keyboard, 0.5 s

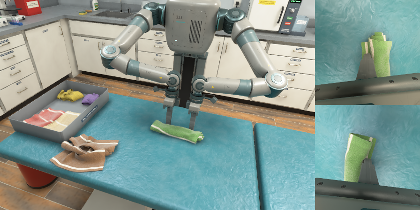R 76 708 863, -5 99 -16, 30 17 94, 0. L 195 708 821, -6 99 -16, -31 -17 -94, 0. Base. Camera 724, 1 56 83, 100 -3 0

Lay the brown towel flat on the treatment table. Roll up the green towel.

R> r1 z31 L> r1 z32
